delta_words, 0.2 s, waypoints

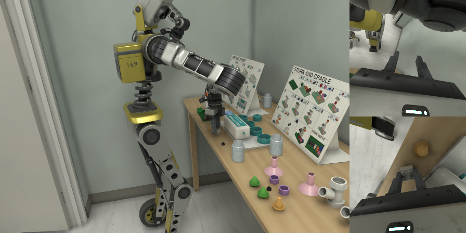R 153 522 1144, 0 100 -1, 60 1 80, 30. L -83 200 1487, -59 78 21, -21 -39 90, 46. Base. Camera 552, -3 36 93, 100 9 0

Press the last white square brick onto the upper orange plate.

R up 49 away 3 cw 2 close 10 L right 0
